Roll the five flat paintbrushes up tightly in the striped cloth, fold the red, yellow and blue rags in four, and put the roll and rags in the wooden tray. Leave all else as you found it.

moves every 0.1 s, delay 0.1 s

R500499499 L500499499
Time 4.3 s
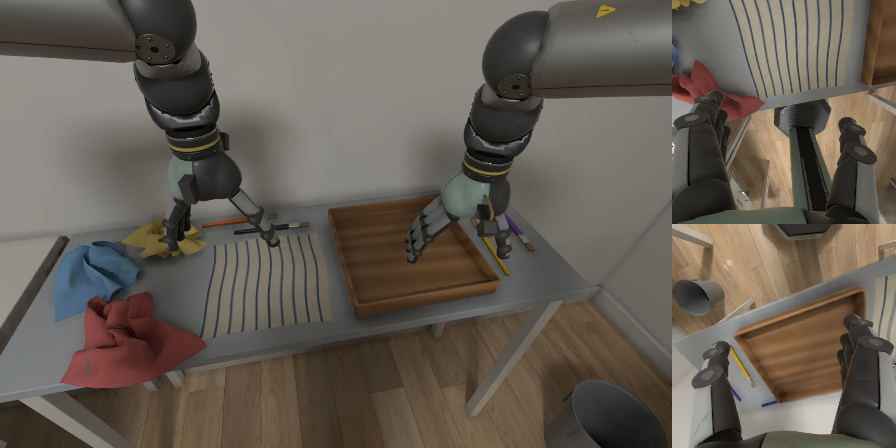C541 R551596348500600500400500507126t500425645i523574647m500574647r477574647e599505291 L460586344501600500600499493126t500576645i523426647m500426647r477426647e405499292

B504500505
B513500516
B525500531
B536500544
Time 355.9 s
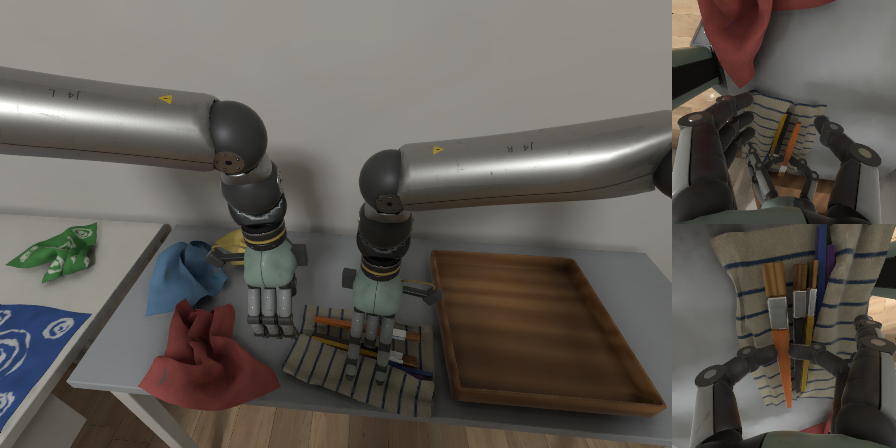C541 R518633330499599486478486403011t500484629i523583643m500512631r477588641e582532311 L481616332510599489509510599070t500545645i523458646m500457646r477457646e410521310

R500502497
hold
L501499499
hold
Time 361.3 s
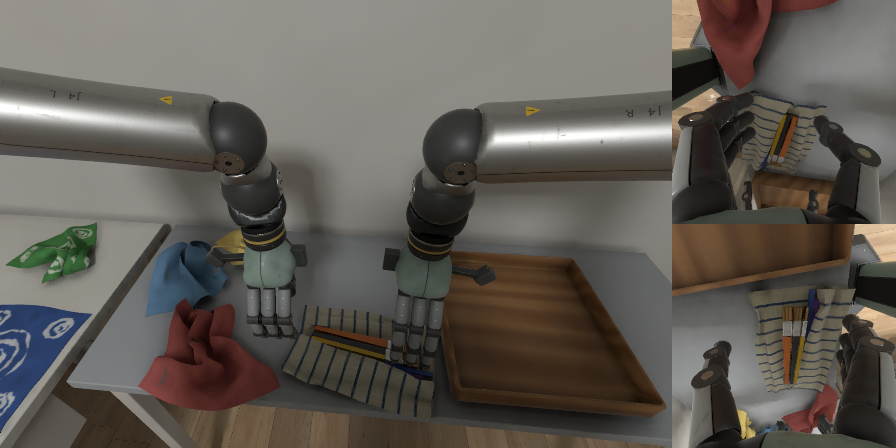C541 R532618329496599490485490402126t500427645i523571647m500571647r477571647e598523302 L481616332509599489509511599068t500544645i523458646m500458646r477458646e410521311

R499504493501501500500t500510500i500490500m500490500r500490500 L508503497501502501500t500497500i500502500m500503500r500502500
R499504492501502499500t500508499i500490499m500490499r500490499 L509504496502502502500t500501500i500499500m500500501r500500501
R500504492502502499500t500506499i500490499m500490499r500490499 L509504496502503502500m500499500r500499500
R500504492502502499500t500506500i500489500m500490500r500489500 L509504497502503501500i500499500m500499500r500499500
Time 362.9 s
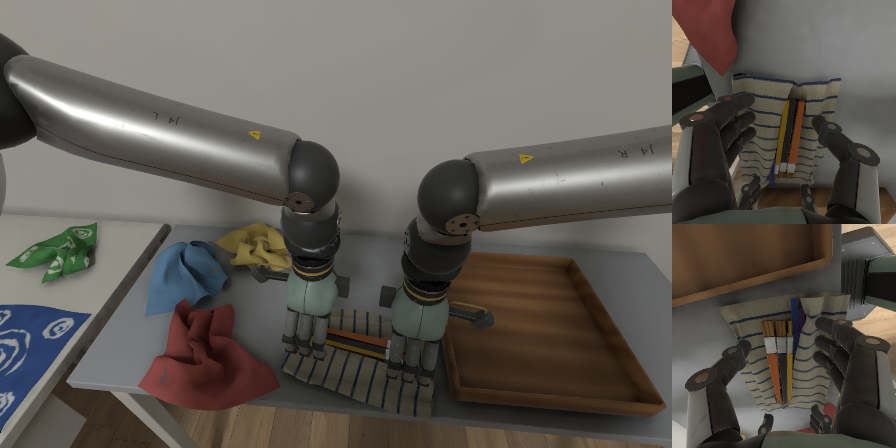C541 R531627320499600496478496403074t500452645i523543647m500543646r477543646e598527304 L495625329499600496523504597066t500542645i523459646m500459647r477459647e429523318

R500507499 L500510499
R501507499 L500510499
R500507499 L500509499e503503502
R500506499 L500507499
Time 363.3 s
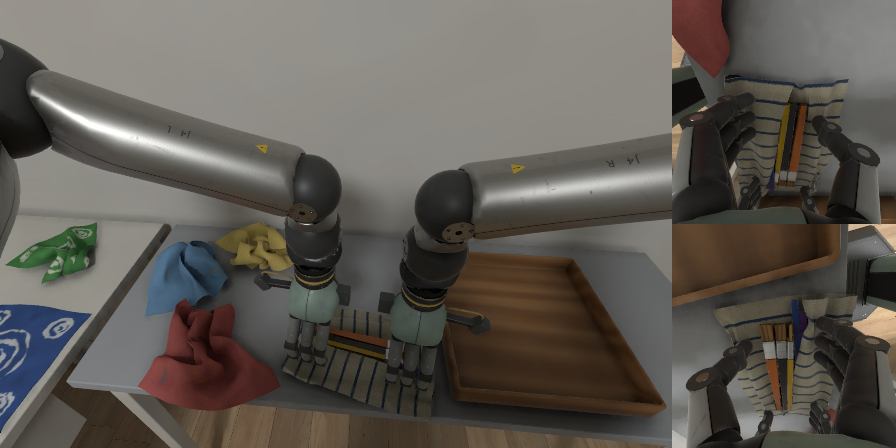C541 R531631320499600496478496403073t500453645i523544647m500543646r477544647e598529305 L495630329499600496524504597066t500542645i523459646m500459647r477459647e430526319

R500503499 L500504499
R500501499 L500502499
L499502499r500501500
hold
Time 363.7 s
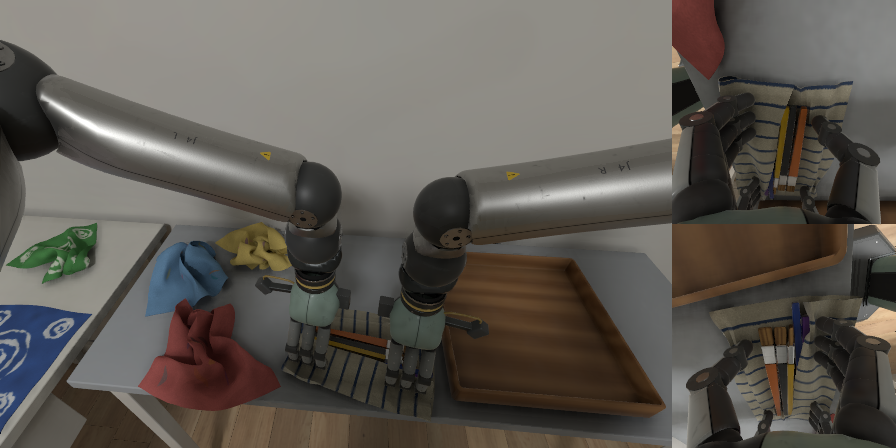C541 R531633320499600496478496403072t500454645i523544647m500543646r477544646e598530306 L495632329499600496524504597066t500542645i523459646m500459647r477459646e431526320

hold
R499500499 Lr500500501
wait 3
Lr500500501
R500500499
R500501499
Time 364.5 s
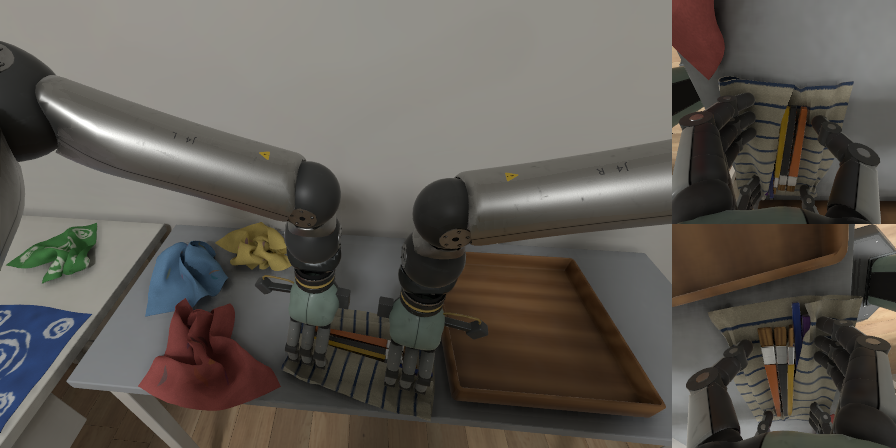C541 R531633320499600496478496403072t500454645i523544647m500543646r477544646e598531306 L495632329500600495524505597066t500542645i523459646m500459647r477459646e430526320

R500502499 Lr500500501
R500502500
R500502499t500501500
R500502499 Lr500500501
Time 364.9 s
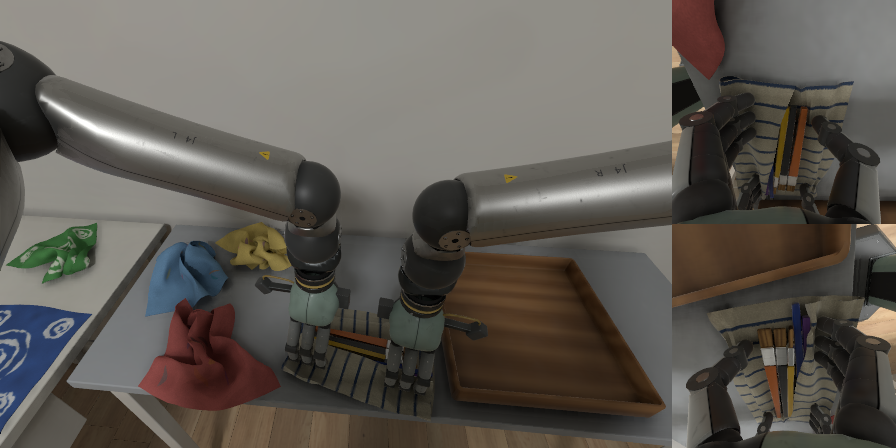C541 R531634320499600496478496403072t500454645i523544647m500543646r477544646e598531306 L495632329500600495524505597066t500542645i523459646m500459647r477459646e430526320

hold
hold
hold
R500502499
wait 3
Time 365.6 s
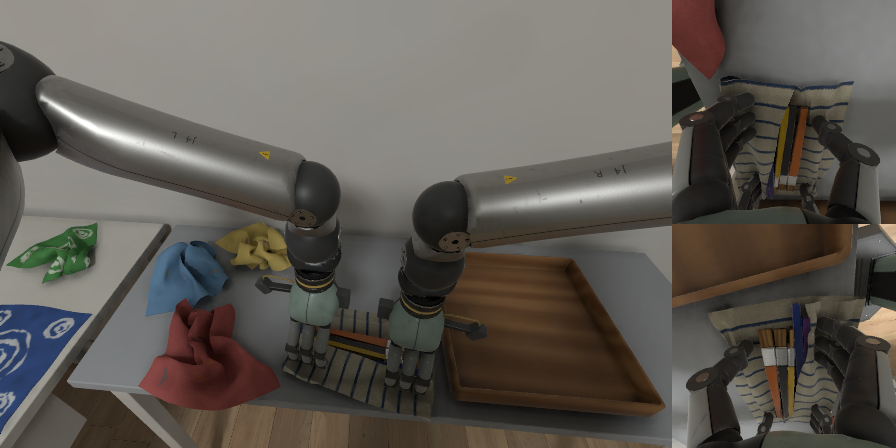C541 R531634320499600497478497403072t500454645i523544647m500543646r477544646e598531306 L495632329500600495524505597066t500542645i523459646m500459647r477459647e430526320

L499501499t500503500i500497500m500497500r500497501
Lt500506500i500494500m500494500r500493501
L499500498r500493500
L499500496r500492500
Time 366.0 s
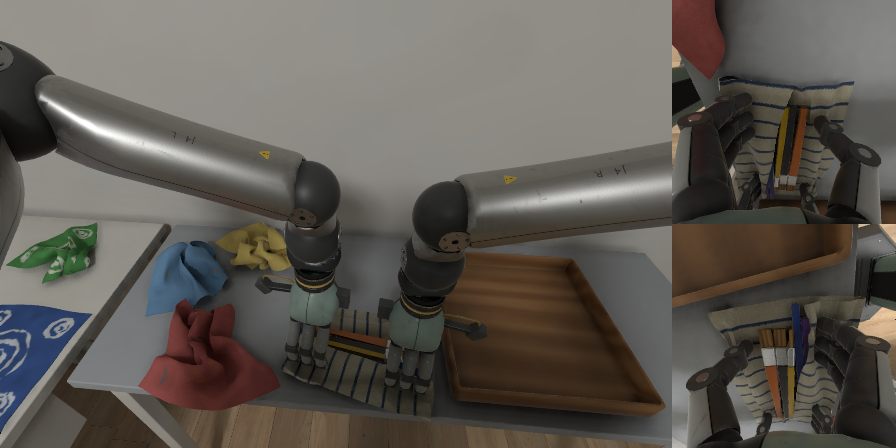C541 R531634320499600497478497403072t500454645i523544647m500543646r477544646e598531306 L495632329500600495524505597072t500546645i523455646m500455647r477456647e430526320

L499501496502500500500r500496500
L499501496502500500500r500500499
L499502497
L499503499r500502499
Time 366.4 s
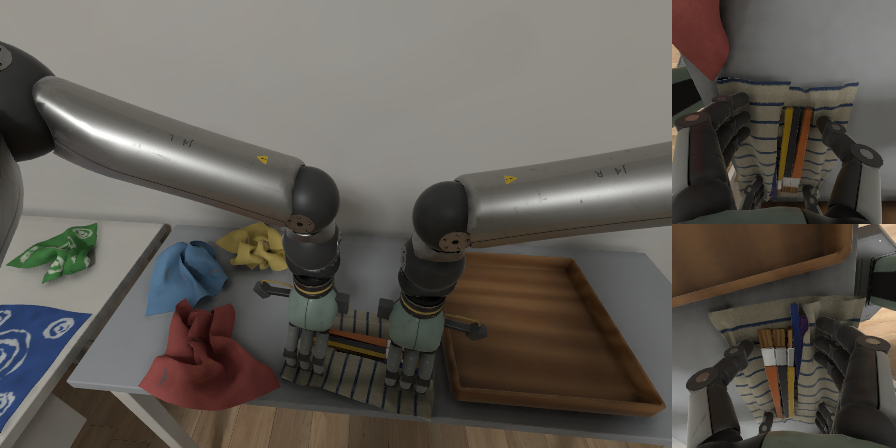C541 R531634320499600497478497403071t500455645i523544647m500543646r477544646e598531306 L495633328499600497524503597077t500548645i523453646m500453647r477452647e430526320

L500503499r500501500
hold
Lt500501500
hold
hold
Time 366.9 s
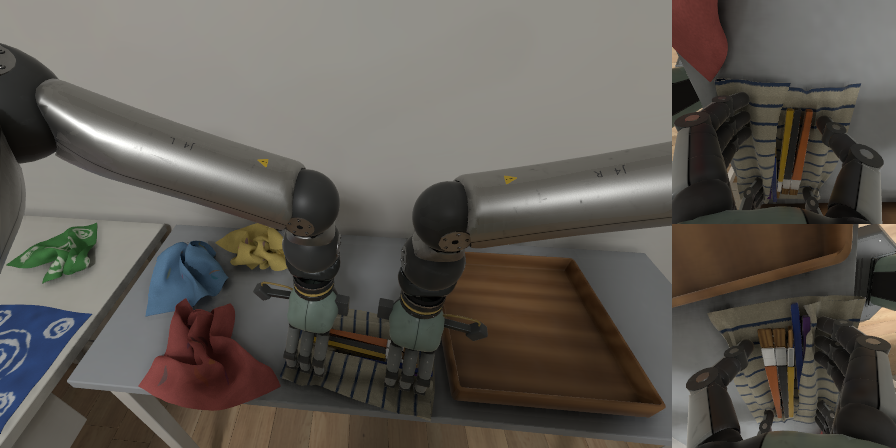C541 R531634320499600497478497403071t500454645i523544647m500543646r477544646e598531306 L495633328500600498523502597077t500548645i523453646m500453647r477453646e430527320

hold
L500502499t500501500
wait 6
R500502500 L499502500
R500502501 L499502501
R500502504 L500501503499499500500
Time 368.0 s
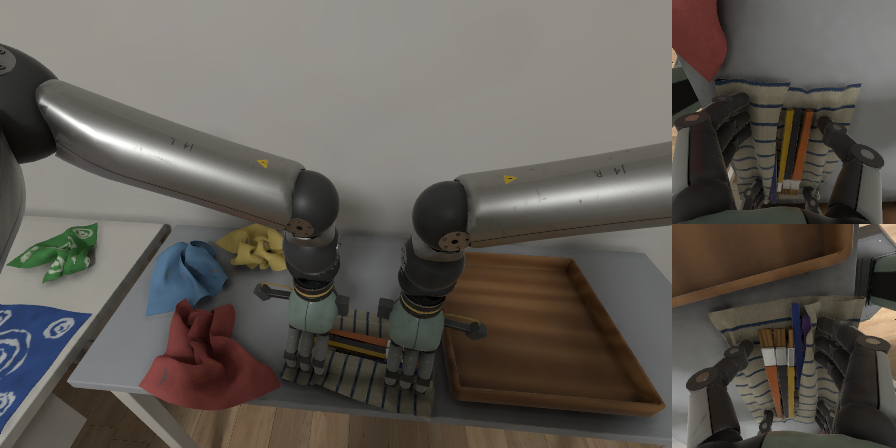C541 R531634321499600497478497403071t500455645i523544647m500543646r477544646e598531306 L495634328500600498523502597078t500549645i523453646m500453647r477453646e430527320

R501502508499499500500 L500502506499498500500t500501501
R502502511499498500500t500499500 L500502509499498501500
R502503513499497500500 L500502510499497501500
R502503514499497500500 L501502511499497500500
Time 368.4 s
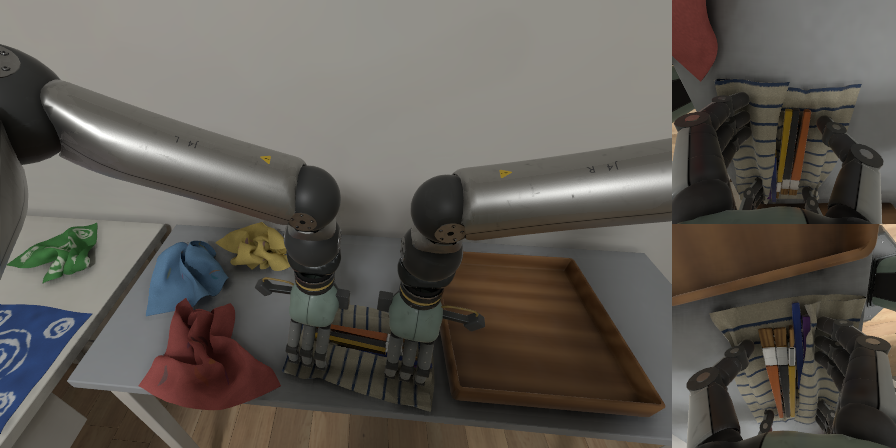C541 R532634325500600497480497402070t500456645i523544647m500543646r477544646e597531307 L495633331499600498521502598078t500549645i523453646m500453647r477453646e431527320

R501503514499497500500t500498500 L501502511499497500500
R501503514498497500500t500497500 L500503511
R502503514498497500500 L500502511499498501500
R502503514499497500500 L500502511499497501500
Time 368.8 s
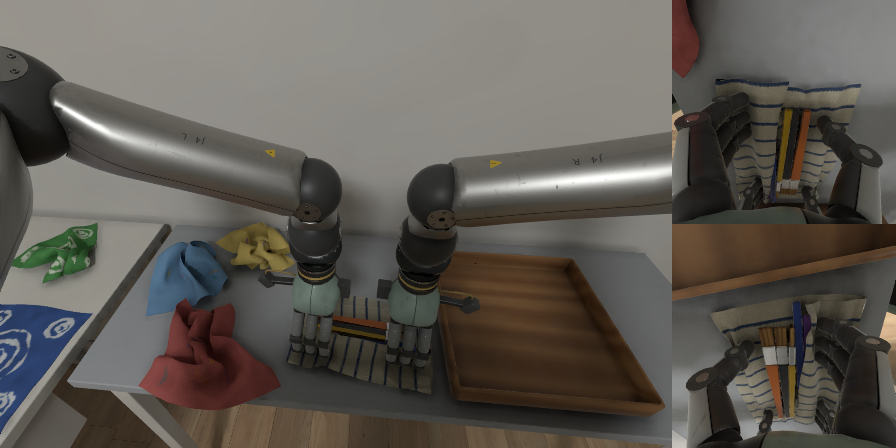C541 R532634331500600497484497401070t500456644i523544647m500543646r477544646e596532307 L495633336500600498518502598078t500548645i523453646m500453647r477453646e431528321

R502503514499497500500t500497501 L501502511499497500500t500501500
R502503514t500497501 L501502511499497500500
R502503514499498500500 L500502511499497500500
R502503513499497500500t500497501 L500502510499497500500
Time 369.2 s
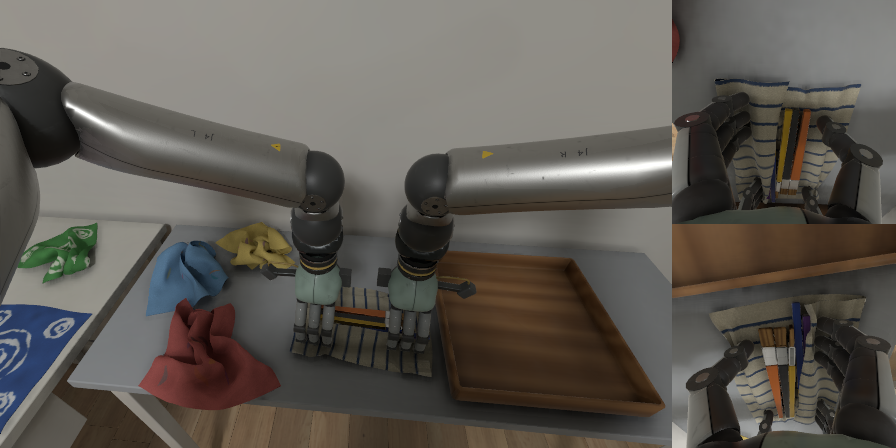C541 R533634338500600497487497401071t500455645i523544647m500543646r477544646e594532308 L496633341500600498513502599078t500548645i523453646m500453647r477453646e433529321

R502503511499497500500 L501502510
R502503508 L501502507499499501500t500501499
R501503505498499500500 L500502504499499501500
R501503503t500498500 L500502502499499500500
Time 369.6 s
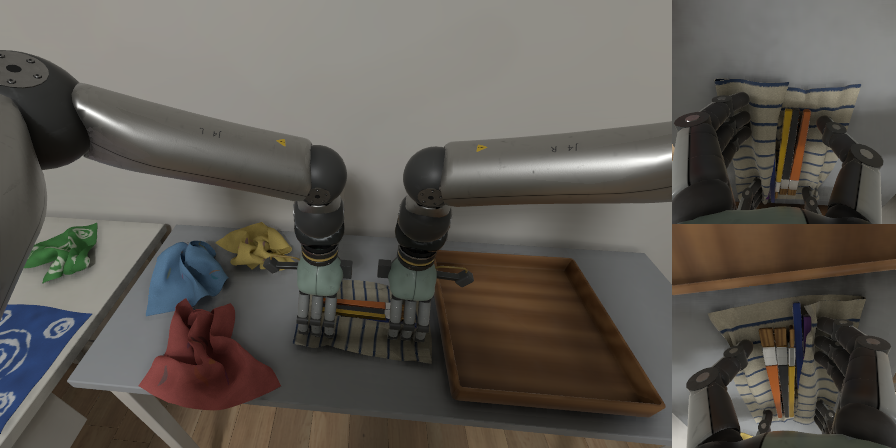C541 R533634342500600497491497400072t500454645i523544647m500543646r477544646e592532309 L496634345500600498510502599078t500548645i523453646m500453647r477453646e434529321

Lt500502500
hold
hold
R500503498t500494500i500504500m500505500r500504500 L499502498t500505501i500496500m500497500r500497500
R500503497t500489500i500507500m500508500r500507500 L499501497t500509500i500493500m500492500r500493500
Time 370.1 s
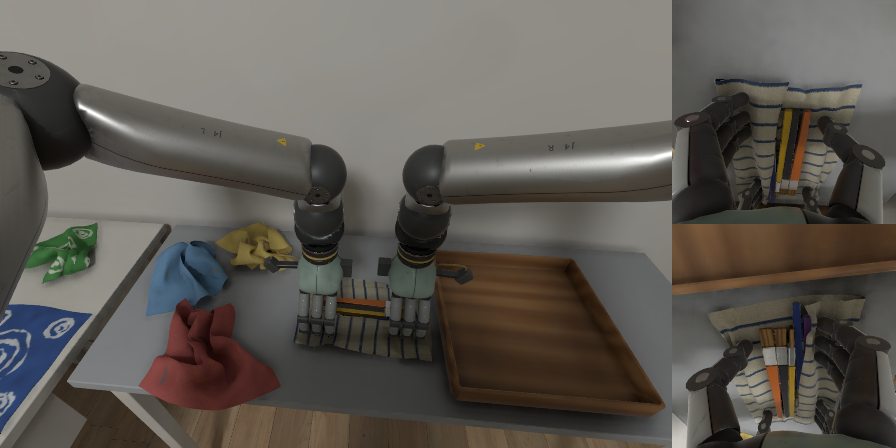C541 R533634343500600497491497400072t500454645i523544647m500543646r477544646e592532309 L496634345500600498510502600079t500549644i523453646m500453647r477453646e434529321

R500502496t500485499i500510500m500511500r500510500 L499501497t500514500i500490500m500487499r500489500
R500502496499500500500t500482499i500511500m500511500r500511500 L499502496t500517499i500489500m500488500r500488500
R500502496t500481498i500512500m500511500r500511500 L499501495t500518498i500489500m500489500r500489500
R500501495t500479497i500512500m500511500r500511500 L499501496t500518497i500489500m500491500r500489500
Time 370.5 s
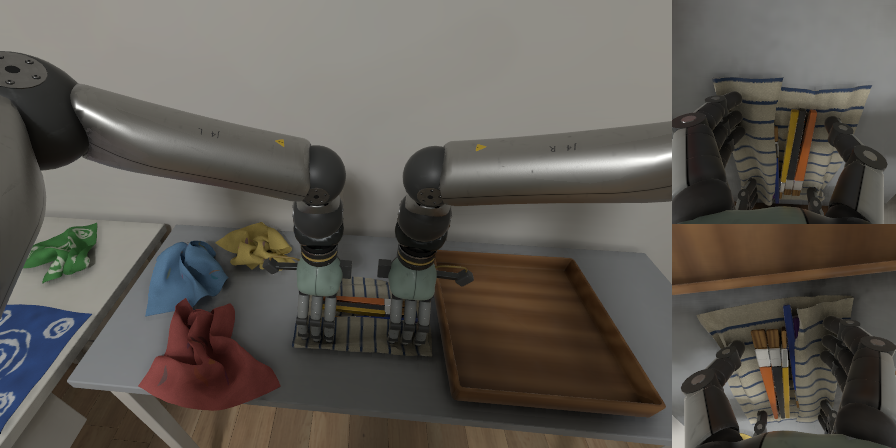C541 R533634342500600497491497400095t500441645i523554647m500554647r477554647e592532308 L496634344500600498510502600101t500561645i523443647m500441646r477443647e433529321

R500501495t500484496i500511500m500511500r500511500 L499501496500500500500t500515497i500489500m500491500r500489500
R500501496t500490498i500511500m500510500r500512500 L500501496t500507500i500492500m500492500r500492500
R499501496t500494499i500509500m500510500 L500500496i500493500m500494500r500494500
R499501496t500499501r500505500 L499500495t500498502m500496500
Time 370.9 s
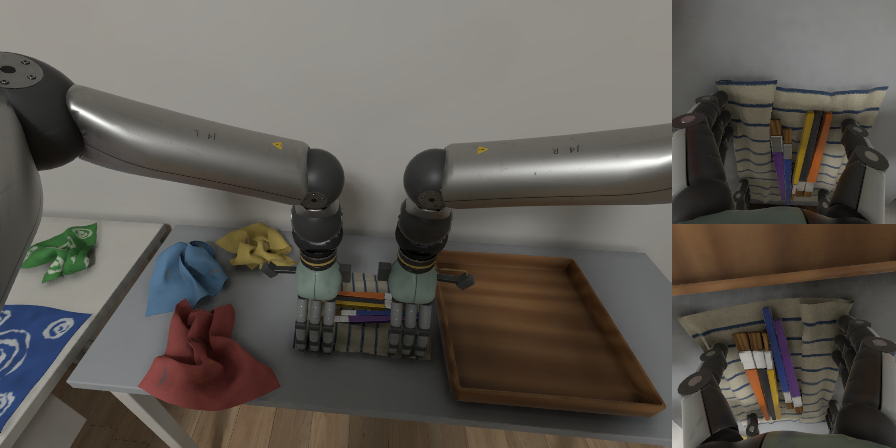C541 R533634340500600496491496400126t500422642i523569647m500568647r477569647e593532308 L496634342500600498510502600126t500578642i523430647m500429647r477429647e433529321

R500501495t500504503 L499501495t500497502
R500501495500500500500t500507504 L499501496t500496502m500500501
R500501495t500509505m500499500 L499501496t500495502m500501500
R500501496t500510505 L499501495t500495503
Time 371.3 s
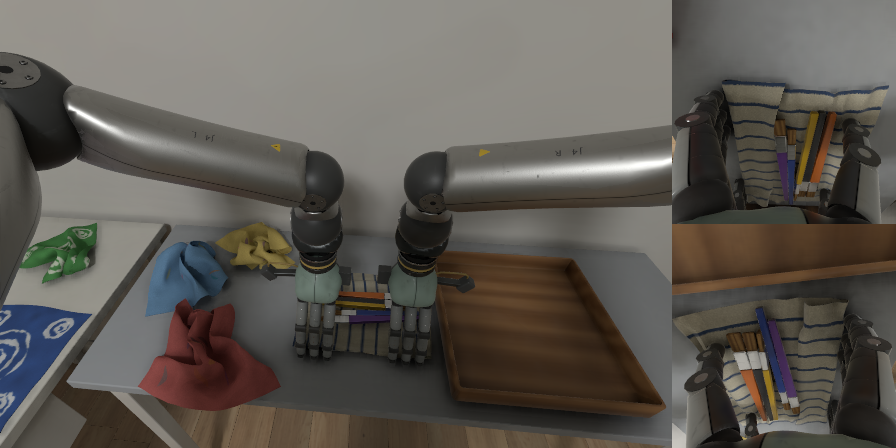C541 R533635339500600497491497400126t500420643i523574647m500575647r477574647e593532308 L496634341500600499510501600126t500579643i523425647m500425647r477426647e432529321

R500502495 L500501495t500495503
R499502495t500509504 L499502495t500494503
R499502494 L499502495
R500502495t500508503 L499501496t500493503
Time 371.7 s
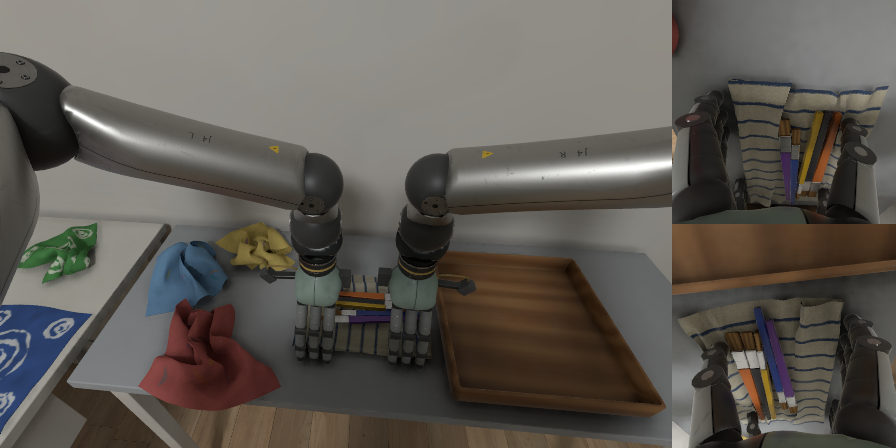C541 R533634338500600498491498400126t500424645i523574647m500574647r477574647e594532308 L495634340500600499510501600126t500578644i523425647m500426646r477426647e432529321

R500502495 L499501496t500493503
R500502494 L499502496t500493503
R500502494 L499502496
R500502495
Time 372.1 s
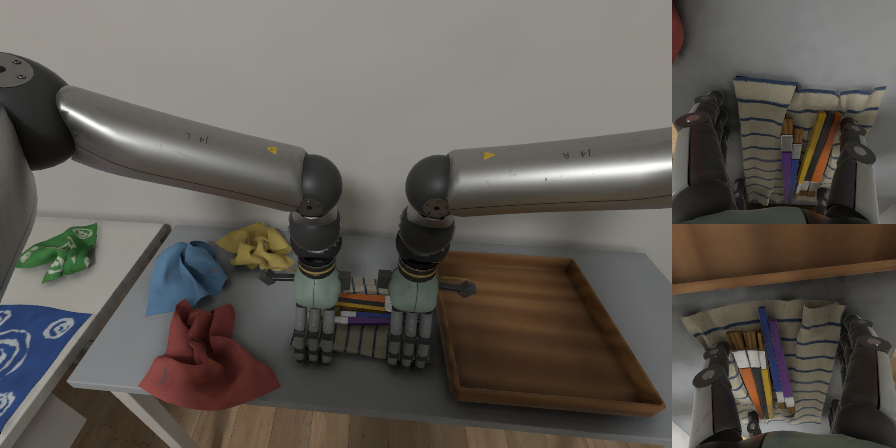C541 R533634336500600498491498400126t500426646i523574647m500574647r477574647e594532308 L495634339500600499510501600126t500577645i523425647m500426646r477426647e431529321

L499502498499500501500t500493503
Rt500505502
hold
Rt500504502
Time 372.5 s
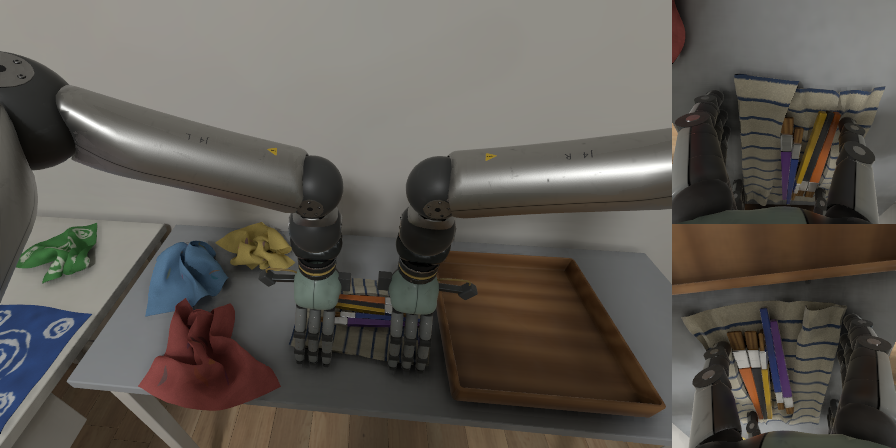C541 R533634336500600498491498400126t500426646i523574647m500574647r477574647e595532307 L495634338500600500510500600126t500576645i523425647m500426646r477426647e431529321

R500502498499500500500 Lt500494502
hold
Rt500504501 L500502498
Rt500503501 Lr500501500
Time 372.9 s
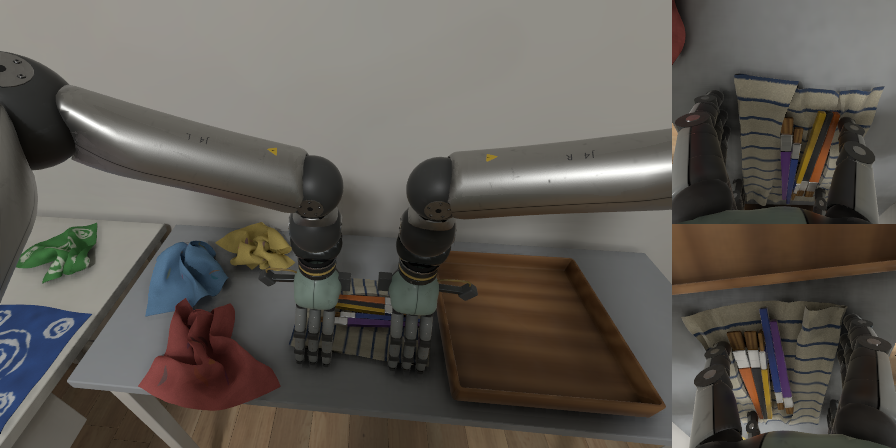C541 R533634335500600499491499400126t500426646i523574647m500574647r477574647e595532307 L495634338500600500510500600126t500575645i523425647m500426646r477426647e432529321

hold
L499502498t500496502
Rt500502501
Lt500496501
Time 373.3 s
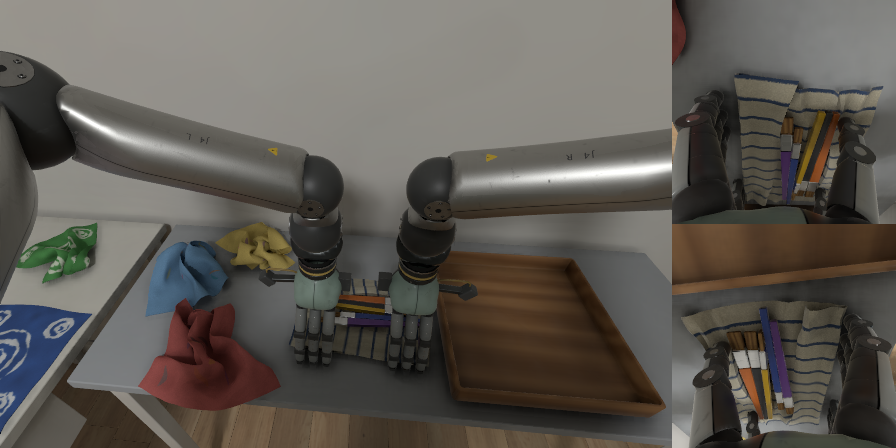C541 R533634335500600499491499400126t500425646i523574647m500574647r477574647e595532307 L495634338500600500510500600126t500575645i523425647m500426646r477426647e432529321

Lt500496501
hold
Rt500502500 Lt500497501
Lr500499500
Rt500501500
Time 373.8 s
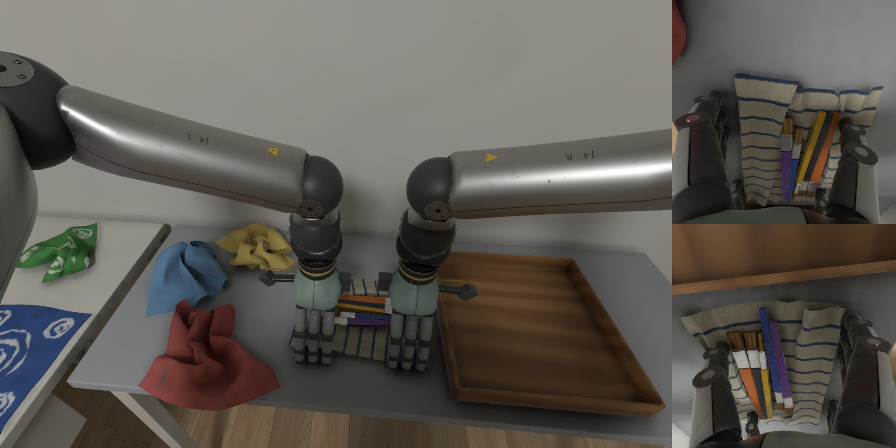C541 R533634335500600498491498400126t500425645i523574647m500574647r477574647e595532307 L495634338500600500510500600126t500575645i523425647m500426646r477426647e432529321

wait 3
Lt500497501r500501500
hold
Lt500498501
R500500499t500503501i500499500m500499500r500499500 Lt500497501i500502500m500502500r500501500
R500496500t500506501i500495500m500496500r500496500 L500497500t500494501i500505500m500505500r500505500
R500491502t500509501i500492500m500493500r500492500 L500492501t500491500i500508500m500508500r500508500
R500489503499501500500t500510500i500490500m500491500r500490500 L500490502t500489500i500509500m500509500r500510500
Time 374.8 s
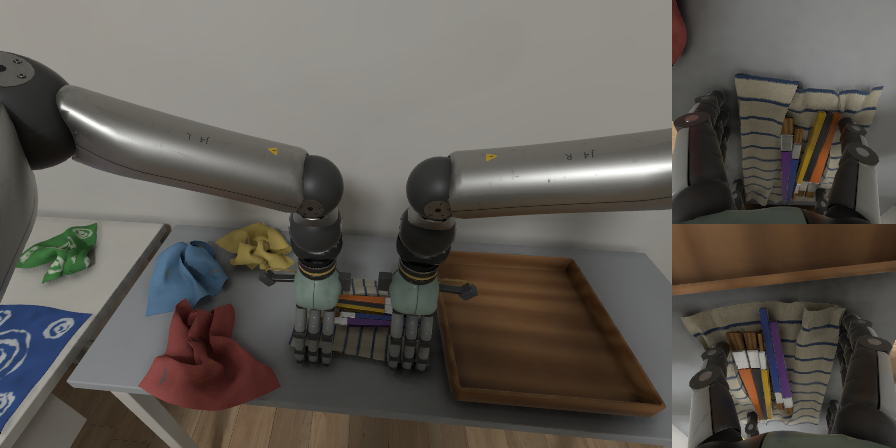C541 R533634335500600498491498400126t500427645i523572647m500572647r477572647e595532307 L495633338500600499510501600126t500574645i523428647m500429647r477428647e432529321

R500491503499501500500t500510499i500490499m500490499r500490499 L500490503499500500500t500490500i500510500m500510500r500510500
R500495502499501500500t500508499i500490499m500489499r500490499 L501494503t500492500i500510500m500510500r500510500
R500498502t500506500i500490500m500490500r500490500 L501498503t500494500i500511500m500511500r500510500
R500499503500501500500t500506500i500496500m500495500r500495500 L500499503t500494500i500511500m500511500r500511500
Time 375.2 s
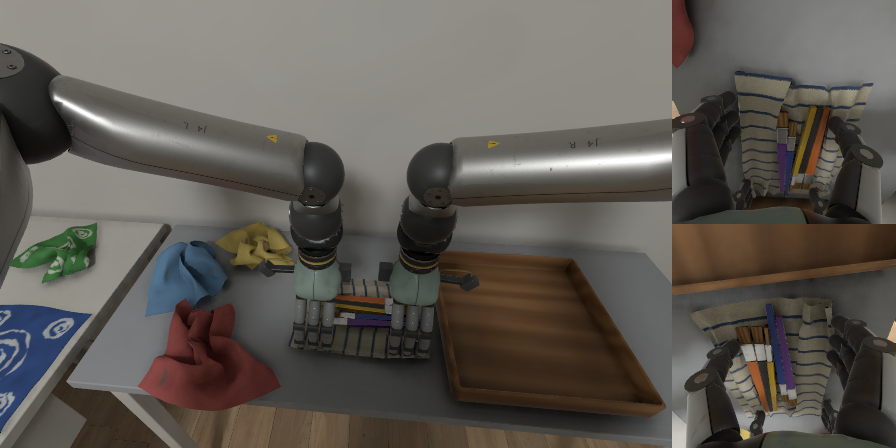C541 R533630337500600496490496401103t500439645i523559647m500559647r477559646e594530307 L495630340499600498510502600102t500561646i523440647m500441647r477441647e432527320

R500499503t500506500i500495500m500495500r500495500 L500499503499500500500t500494499i500511500m500511500r500511500
R500499502500501500500t500504500i500500499m500499500r500499500 L500499502t500493499i500504500m500505500r500505500
R500500502t500499500i500497500m500497500r500496500 L500500502t500492499i500504500m500504500r500504500
R500500503500501500500r500498500 L500499503t500494500i500499500m500501500r500500499
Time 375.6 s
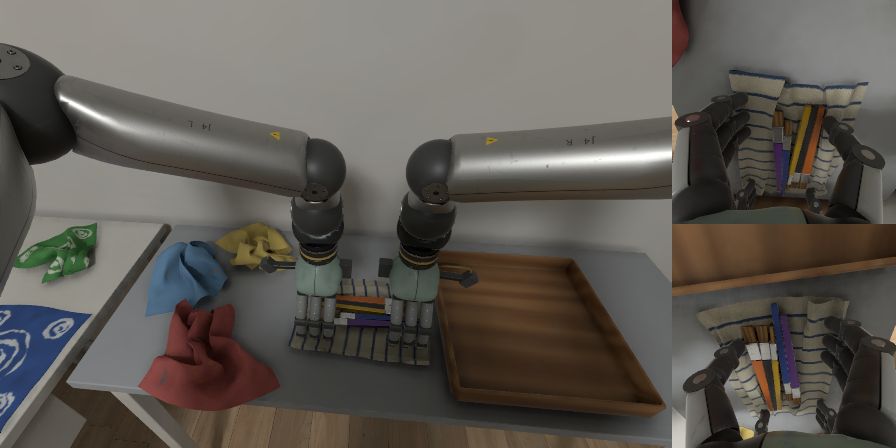C541 R533630338500600496488496401091t500444645i523553647m500553646r477553646e594530307 L496630341499600497510503599084t500555645i523452647m500453647r477453647e432527320

R500499503t500502499 L500499503t500500501i500503500m500503500r500503500
R501499502500501500500t500502499r500499500 L500499503t500501500i500500499m500501500r500501500
R501499502t500506500i500497500m500497500r500497500 L500500502t500498500i500502500
R500499502499501500500t500502500i500499500m500499500r500500501 L501499502499500500500t500498499i500500499m500501500r500501500
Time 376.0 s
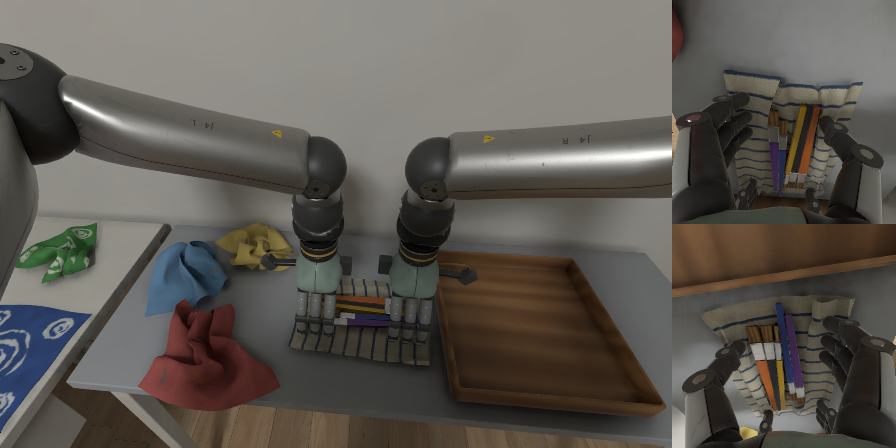C541 R533630340500600496487496401089t500445645i523551647m500551647r477551646e593530307 L496630343499600497510503599079t500552645i523454647m500455647r477455646e433527320

R500499503t500502500m500501500r500501500 L501499503t500494500i500502500m500503500r500503500
R500500503500501500500i500501500m500501500r500501500 L500499503t500498500i500501500m500501500r500501500
L500500502t500498500i500502500r500501500
R500499499 L500499502500499500500t500499500i500500501m500499500r500499500
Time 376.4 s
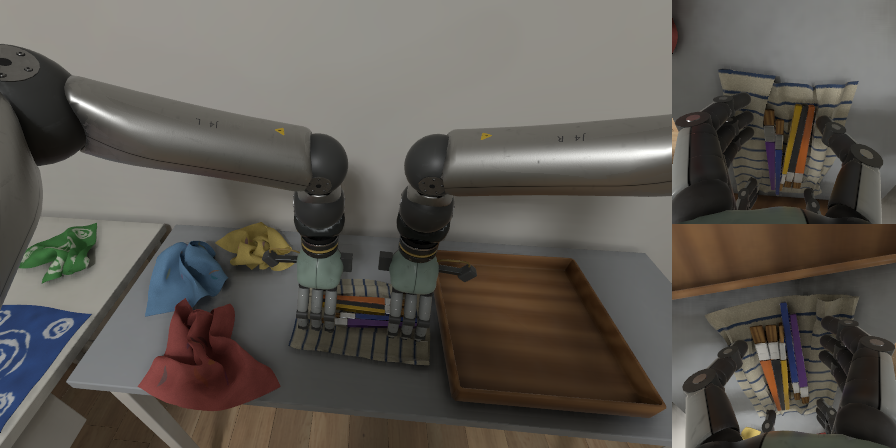C541 R533630341500600495486495401086t500447645i523550647m500550647r477550647e593531308 L496630344499600496510504599073t500548645i523455646m500456647r477456646e434528320

L500499502
R500500500 L500501502500500500500m500499500
R500502500 L500503501
R500505499 L500504500i500500499
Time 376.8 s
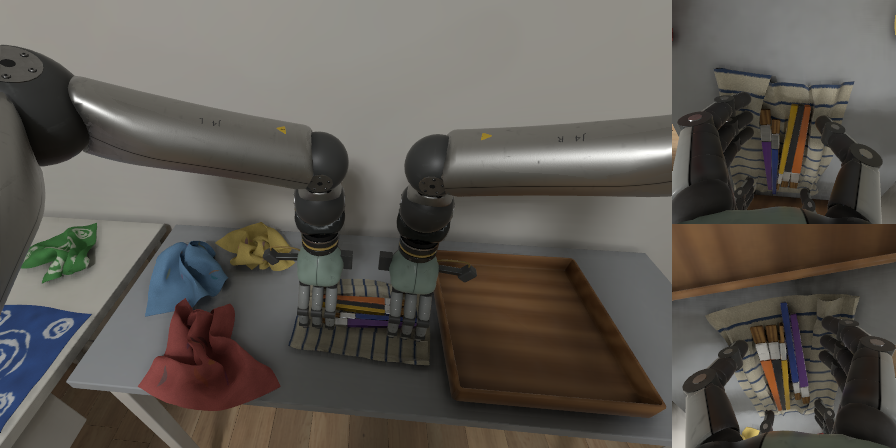C541 R533630342500600495486495401085t500448645i523550647m500550647r477550647e593531308 L496630346499600496509504600073t500547645i523455647m500456647r477456646e434528321

R500506499 L500506499
R500507499 L500507499
R499507498 L500507499
R499504498 L500504499
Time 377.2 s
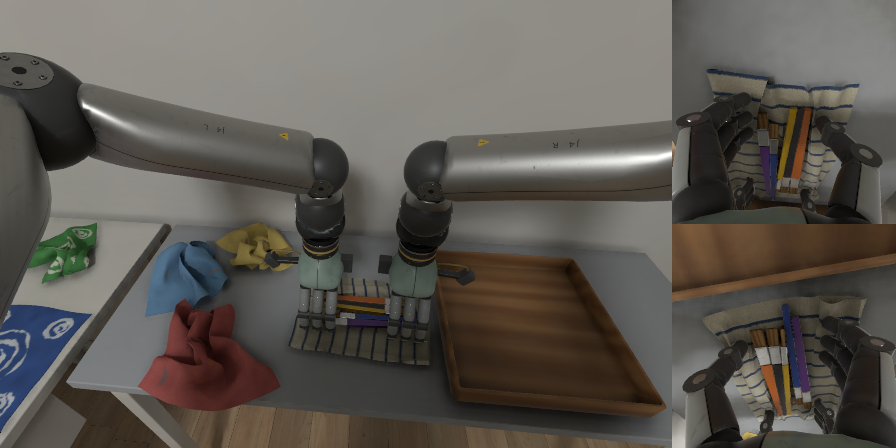C541 R533633342500600495486495401085t500448645i523550647m500550647r477550647e592532308 L496633346499600496509504599073t500547645i523455646m500456647r477455646e435530321

R500502499
hold
Rt500501500
R500502499
hold
